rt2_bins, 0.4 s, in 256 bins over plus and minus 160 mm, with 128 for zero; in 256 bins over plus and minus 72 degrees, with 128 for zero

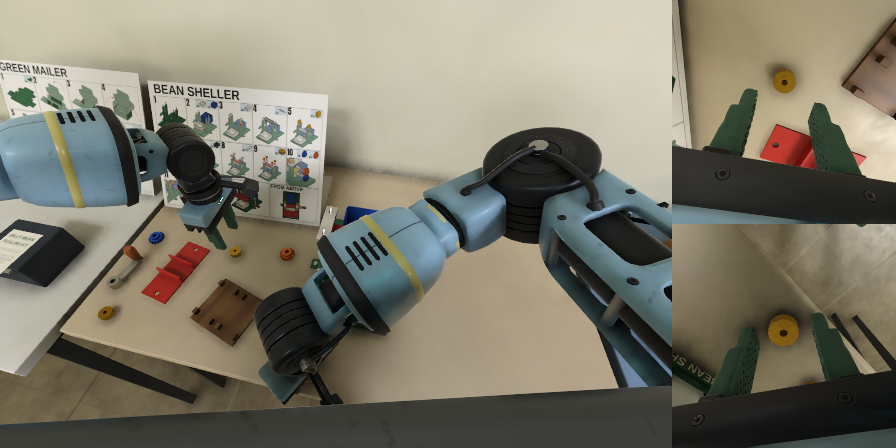R 281 40 822, -1 0 -100, -70 71 1, 46. L 544 211 877, 1 0 -100, -97 26 -1, 46. Base. Head -3 50. Camera 171 -4 1347, 64 -3 -77, -5 -100 0

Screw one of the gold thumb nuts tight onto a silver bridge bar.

0 128 128 124 128 128 128 149 128 128 128 128 128 128 149 128 128 128 128 128
